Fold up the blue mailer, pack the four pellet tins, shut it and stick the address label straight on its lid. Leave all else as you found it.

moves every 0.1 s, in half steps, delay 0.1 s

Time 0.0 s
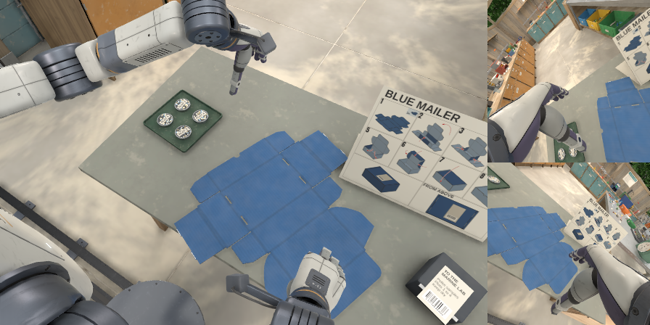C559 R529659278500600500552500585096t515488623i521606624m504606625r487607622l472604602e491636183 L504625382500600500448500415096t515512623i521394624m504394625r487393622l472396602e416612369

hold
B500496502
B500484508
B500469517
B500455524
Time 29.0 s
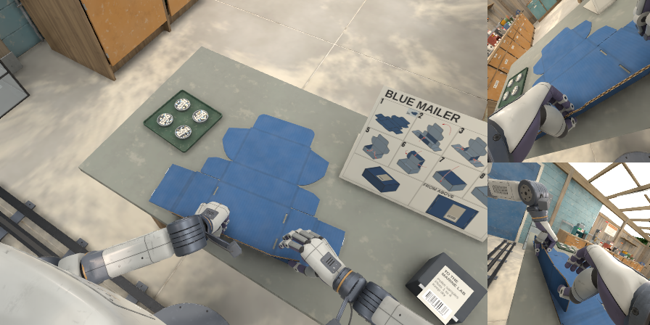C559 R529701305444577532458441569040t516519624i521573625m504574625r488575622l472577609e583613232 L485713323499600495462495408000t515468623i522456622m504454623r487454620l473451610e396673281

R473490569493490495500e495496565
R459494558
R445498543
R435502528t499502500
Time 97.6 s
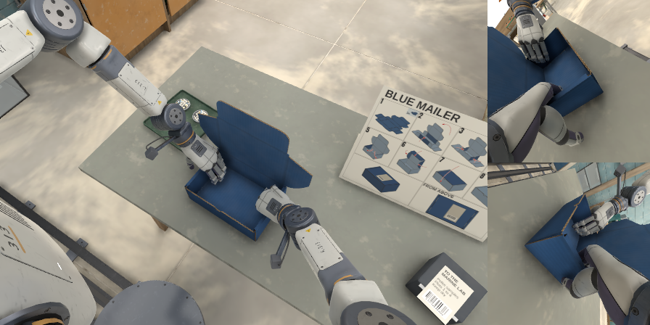C559 R523710339526586543417497556004t516537623i521556624m504557625r487558621l471557610e541616244 L470715369497600506415494553075t515498624i521409626m504408626r488408621l472406607e407599389

R502498499532502485500
R502498499530504486500i500494498m501494497
R503500500531504488500l502495499 Lm500498500
R501502502527502489500 Li500501500
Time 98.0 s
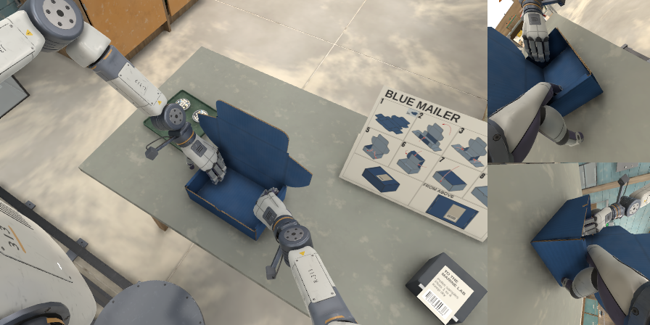C559 R523710339535573559418494556005t516537623i521556624m504557625r487559621l471559610e534630230 L470715369497600506415494553075t515498624i521407625m504408625r488408621l472406607e407599390

R503504500523502490500
R502506503518502491500t500517494
R504514502513504494500
R504518502511502494500
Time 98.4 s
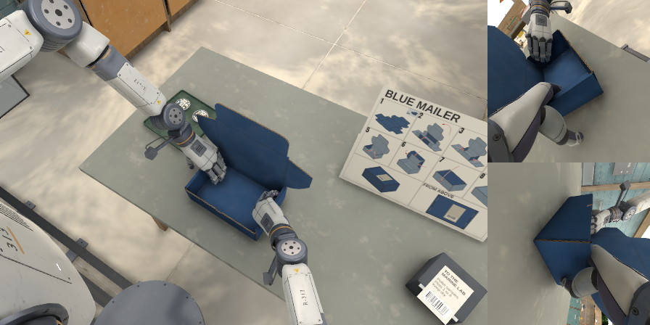C559 R523710339539564566418492556005t518537623i521556624m504557625r487559621l473559610e529638225 L470714369497600506415495553075t515498624i521408625m503408625r488408621l472406607e407599390

R503518500511500494500i499492496l500495498
R501518502
hold
Lm501501501
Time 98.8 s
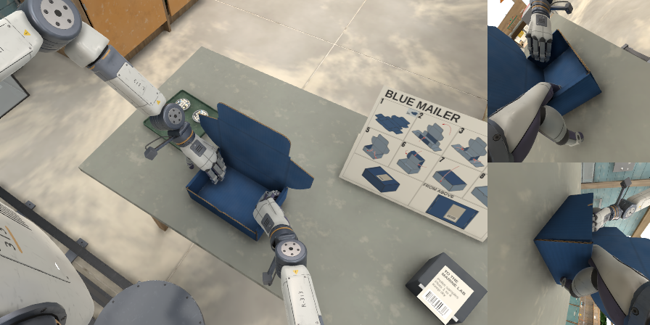C559 R524710339540564565419492558005t519537623i521556624m504557625r487559621l473559610e528639224 L470714369497600506415495553076t515498624i521408625m503406625r488408621l472406607e407599390

Lm501502501
Ll501501500
Rt499510496i500495498m500496498r500499500l500497499 Lt500497500i500502500m501501500r500502500l501500500
R494518502t500502500i500499500m500499500r500499500l500499500 L500506500t500492500i500504500m501502500l500502501
R494516502t500498500i500502500m500502500r500502500l500502500 L500502500t500491500i500505500m501503500
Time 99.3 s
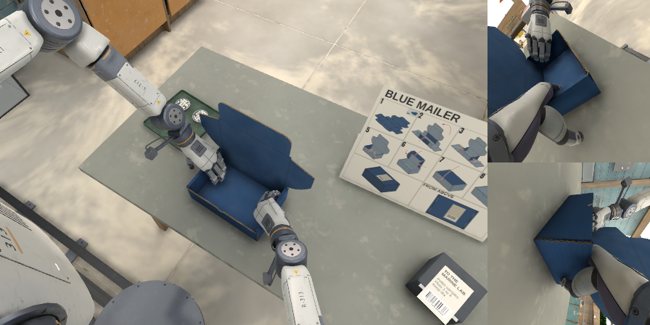C559 R524710339541564565419492558006t519537623i521556624m504558626r487560622l474560610e528639224 L470715369497600506415494553074t516497624i521409625m504406625r488409621l473406607e407599389

R493512501t499496500i500504500m500504500r500504500l500502500 L500498500t499501500i500501500m500505500
R494502499t498492500i500508500m500508499r500504499l499510499 L503486500m500505500
R492484499t497479501i500521501m500522499r500517500l499520499 L503464500l500501500
R492458499t497478501i500523501m500518500r500522500l499520500 L503436500m500501500
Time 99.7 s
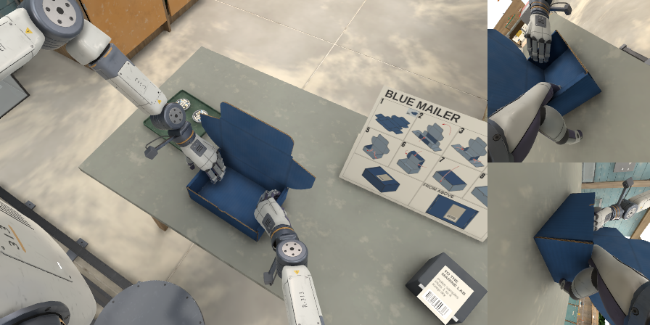C559 R525710339541563566419492558019t518530623i521563624m504564625r487564621l474567610e528639224 L470713369496600506416493553069t515495624i521411625m504411625r488410621l472408608e408597389

R492420503t498483501m500516500l499515499e506490488 L502408499e485422507
R497404500502500503500t499492500e545424493 L491400505500498500500m500499500l500501500e466418509
R504410492500506513500t499497500l499504499e549414494 L469420519500494500500l501502501e441438516
R516432485499510521500e532434485 L438450538499486498500e409466521
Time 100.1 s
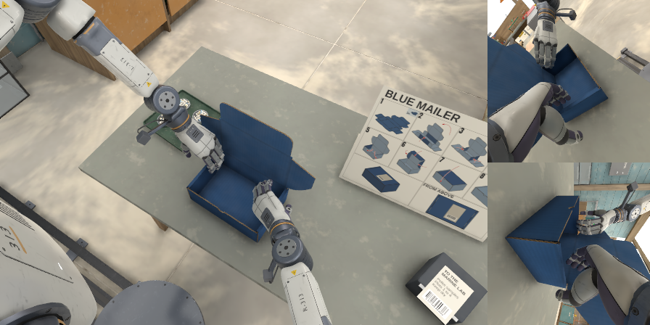C559 R524695339540561568419490557059t516510624i521584625m504584625r487585621l473585609e532632222 L469695369496600506415494552070t515496624i521411625m504411625r488410621l472410608e404583391

R514476479496512531500l500501500 L411478555500480497500l501500500e378492522
R520486477496514534500 L397496566502478496500l500498499e361512518
R520496474496514537500 L400510574502478496500e371524507
R522494473494516538500 L413518581503476498500l499497499e379534498
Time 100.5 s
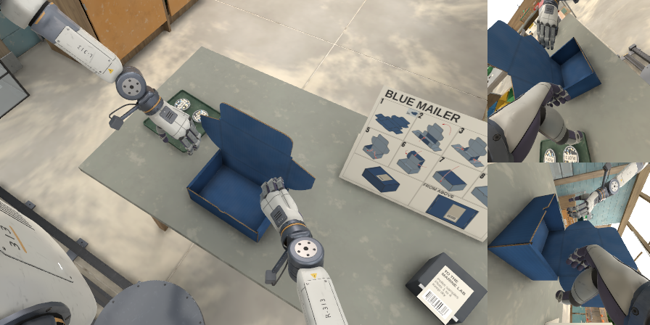C559 R527689334532571563428475565060t515509624i521584625m504584625r487585621l473587609e536624217 L452691381498600507409496540070t515496624i521411625m504411625r488410621l474412609e382579395

R522498473494516538500 L431530590502476499500
R523496474494516538500 L448536602502476499500e411576484
R523498474494514538500 L461546612502476496500e439584484
R521496475496514537500 L471548612502476496500e469574486
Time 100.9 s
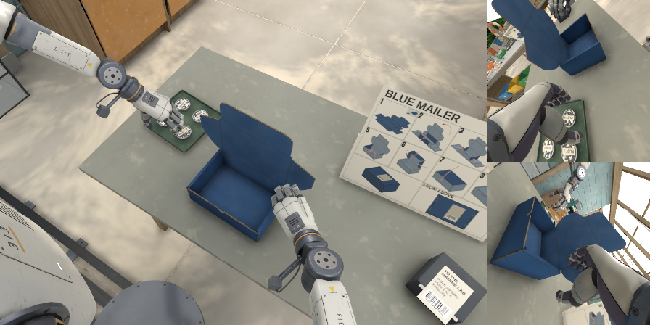C559 R531689328518580557445460573060t515509624i521584625m504584625r487585621l473587609e535623212 L438697400498600507403497524070t515496624i521411625m504411625r488410621l473411609e359590394

R520496474496516537500 L480546604502480496500
R522496473494516538500 L487536584503484498500
R525496473494516538500 L492526557503488498500
R523498474496514537500 L496516531
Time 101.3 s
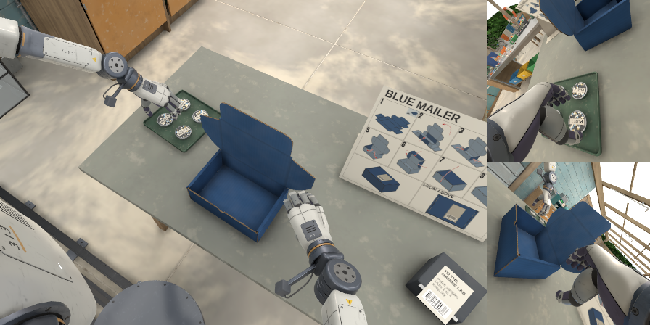C559 R534688323502585553465451580060t515509624i521584625m504584625r487585621l473587609e535621208 L434705420500600508401499511070t515496624i521411625m504411625r488410621l473411609e356604392

R521498475496514537500 L498506514502496499500
R520498480494514538500 L501502504
R520498487494516538500
R519498492496516537500
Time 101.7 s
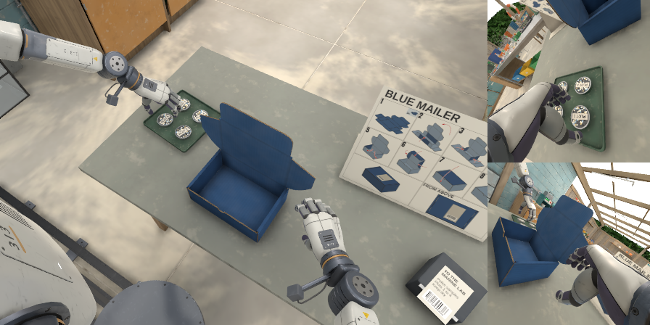C559 R538687318484585551487447584060t515509624i521584625m504584625r487585621l473587609e534619206 L434707423500600509400499508070t515496624i521411625m504411625r488410621l473411609e356606391

R517500499496516537500
R517500505494514538500
R516500510494514538500
R518500516494516538500
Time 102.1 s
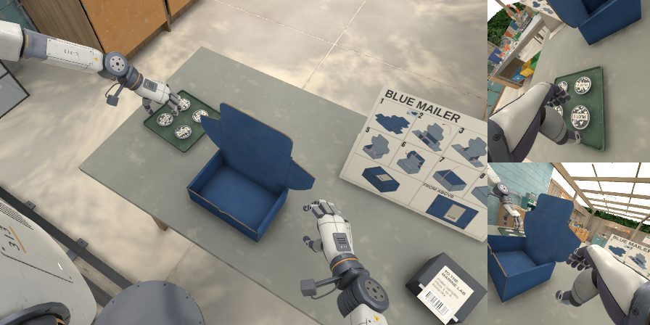C559 R541687318468580551511450586060t515509624i521584625m504584625r487585621l473587609e535619207 L434707423500600509400499508070t515496624i521411625m504411625r488410621l473411609e357606391

R516500523496516537500
R514500527496514537500
R512500529496514537500
R514502530494516538500
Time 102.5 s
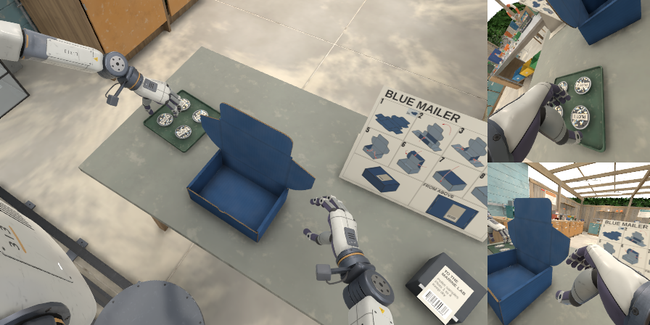C559 R544687323453571552532458585060t515509624i521584625m504584625r487585621l473587609e536620213 L434707423500600509400499508070t515496624i521411625m504411625r488410621l473411609e357606391

R512502531494516538500
R514502530494516535500
R512502531494514535500
R512502529496514537500
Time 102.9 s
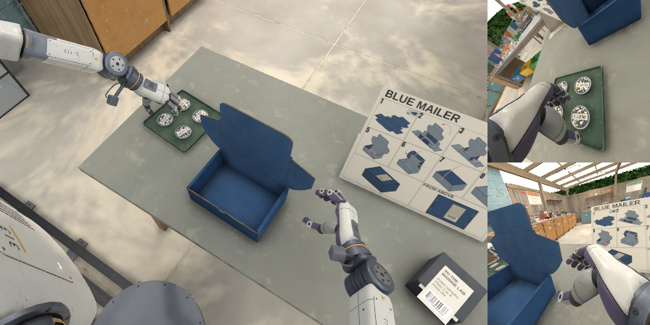C559 R546687329442559556551473582060t515509624i521584625m504584625r487585621l473587609e537622219 L434707423500600509400499508070t515496624i521411625m504411625r488410621l473411609e357606391

R511502530494516538500
R512502529493516536500
R510502525495514532500
R509502521497510525500
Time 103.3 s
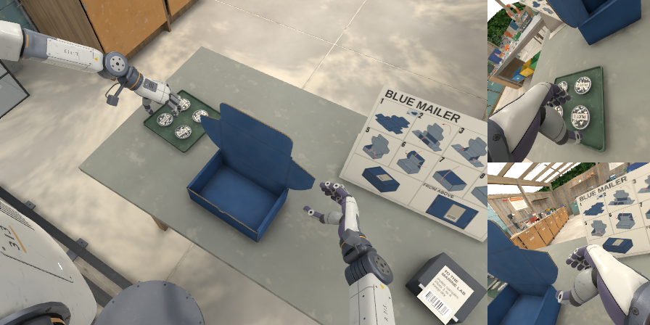C559 R548686336434545560564491577060t515509624i521584625m504584625r487585621l473587609e538623226 L434707423500600509400499508070t515496624i521411625m504411625r488410621l473411609e357606391

R507500515498508517500
R503500510499504511500
hold
R500500500
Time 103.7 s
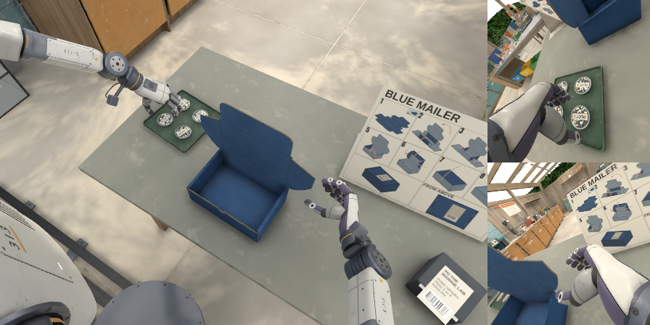C559 R549686339432537563568500574060t515509624i521584625m504584625r487585621l473587609e538624229 L434707423500600509400499508070t515496624i521411625m504411625r488410621l473411609e357606391

hold
hold
L500520500
L498540501
L498548501
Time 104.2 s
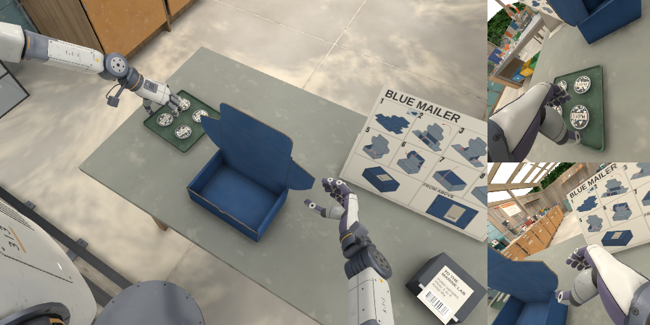C559 R549686338432537563568500574060t515509624i521584625m504584625r487585621l473587609e538624229 L434709423500600509400499508070t515496624i521411625m504411625r488410621l473411609e357607391

L500540503
L500524500
hold
L499504498
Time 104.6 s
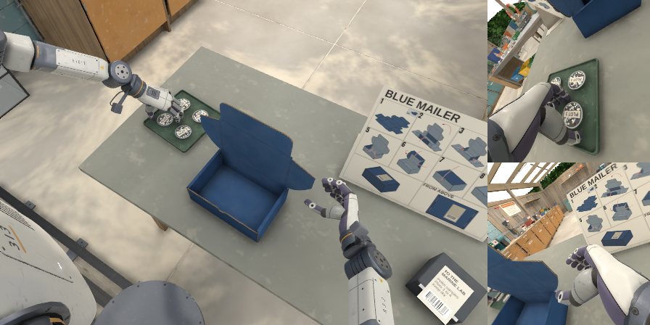C559 R549686338432537563568500574060t515509624i521584625m504584625r487585621l473587609e538624229 L434715423501600509400500508070t515496624i521411625m504411625r488410621l473411609e359614390

hold
hold
Lt500487500i500513500m500512500r500512500l499510500
hold
Lt500488500i500513500m500512500r500512500l500509499
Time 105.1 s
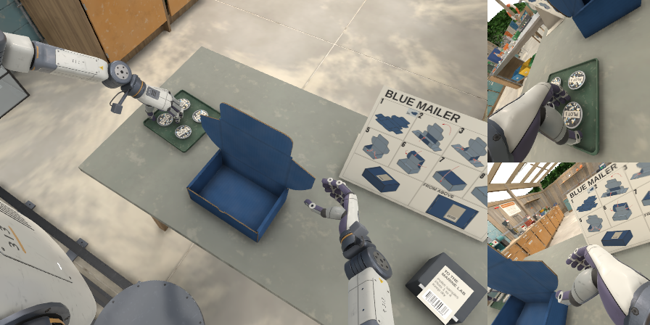C559 R549686338432537563568500574060t515509624i521584625m504584625r487585621l473587609e538624229 L434715423501600509400500508066t515494624i521413625m504413625r488412621l473413610e359614390

Lt500499500i500501500m500499500r500505500
Lt501492499i500504500m500499500
Lt501484497i500508499m500502499
Lt501482497i500510499m500504499
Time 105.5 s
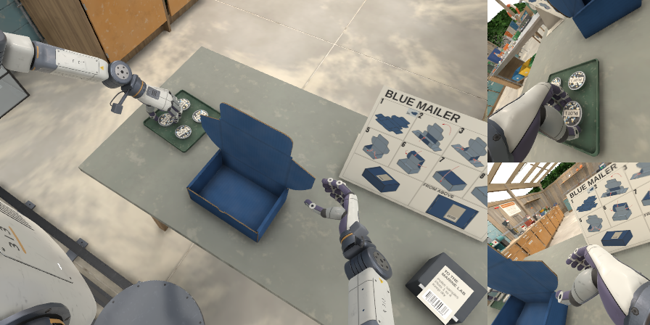C559 R549686338432537563568500574060t515509624i521584625m504584625r487585621l473587609e538624229 L434715423501600509400500508051t515486624i521419625m504420625r488423621l473422609e359614390

Lt501481497i500514499m500507499r500501500l500501500
Li500515498m500508499r500503500l500503500
hold
hold
hold
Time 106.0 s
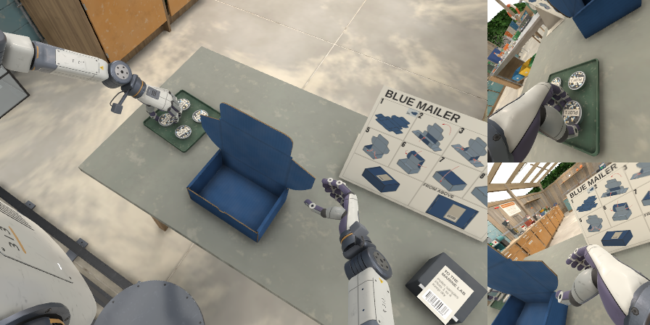C559 R549686338432537563568500574060t515509624i521584625m504584625r487585621l473587609e538624229 L434715423501600509400500508048t515483624i521420625m504421625r488426621l473425609e359614390

L497502500
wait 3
L499486498
L500458497
L512438486501502502500
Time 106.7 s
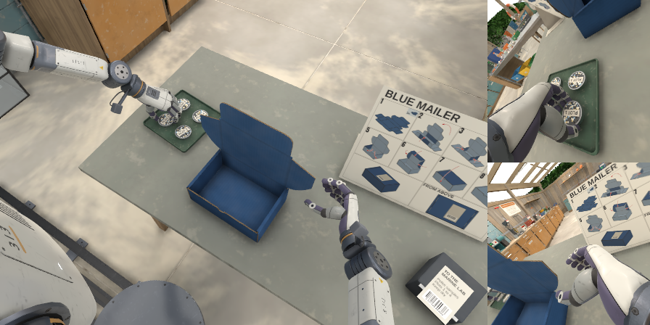C559 R549686338432537563568500574060t515509624i521584625m504584625r487585621l473587609e538624229 L434715423500600509400500508048t515483624i521420625m504422625r488426621l473425609e359613390

L522436460500506500500
L538446429500512500500
L549460410498514501500
L558466399498516501500
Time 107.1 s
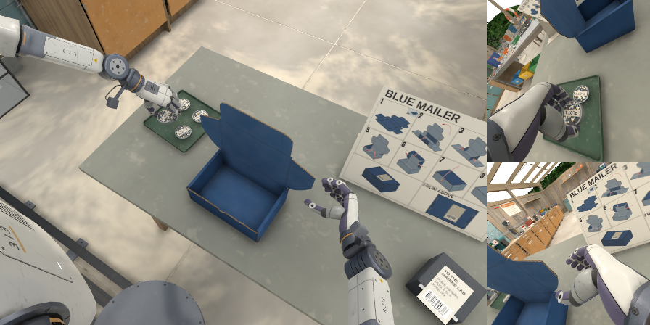C559 R549686338432537563568500574060t515509624i521584625m504584625r487585621l473587609e538624229 L438703416501600509401499512048t515483624i521420625m504422625r488426621l473425609e357601392

L558468396500516500500e564438516
L551474409500514500500e566444512
L535482437
L523488461498504501500
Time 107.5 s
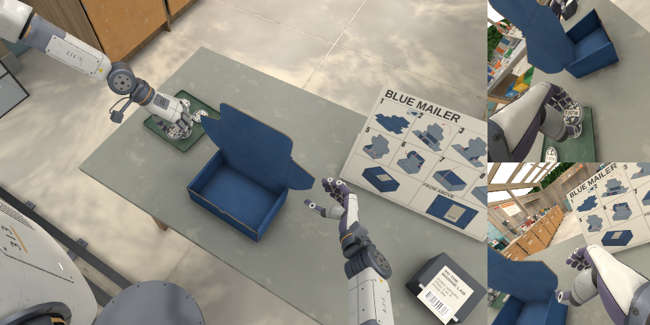C559 R549686338432537563568500574060t515509624i521584625m504584625r487585621l473587609e538625229 L449696395501600510403499523048t515483624i521420625m504422625r488426621l473425609e369589395

L519494472498504501500
L519494475497506500500
L518494468497506500500e513500500
Re500500500 L518492465499506498500e493518501
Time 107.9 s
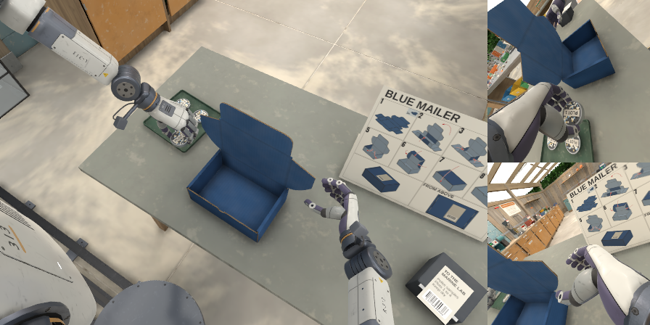C559 R549686339432537563568500574060t515509624i521584625m504584625r487585621l473587609e537624229 L454694389501600509403499526048t515483624i521420625m504422625r488426621l473425609e378583395

Re499500498 L530492461500506500500e470554501
L539490456501506502500e458582498
L547490450502508499500e474592493
L562488443502512499500e503584490
